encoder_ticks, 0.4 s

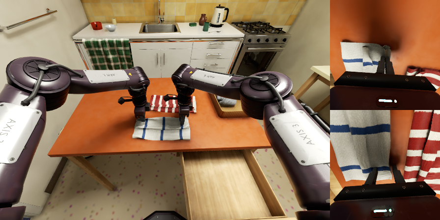R joints 94 5 -118 50 -73 23 46, 602 -94 854, -5 -1 -100, 100 0 -5, 43. L joints 102 11 -129 64 -61 26 56, 601 122 856, 0 0 -100, 100 0 0, 3. Torso joints 699. Base. Head 0 46. Camera 136 0 1411, 69 0 -72, 0 -100 0
3123,2109,708,2620,1213,2304,2573,43,3210,2172,581,2777,1358,2343,2687,3,699,0,0,2048,2048,2570

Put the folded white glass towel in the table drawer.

3117,2106,705,2612,1217,2305,2570,39,3203,2169,578,2770,1360,2345,2685,0,698,0,0,2048,2048,2570
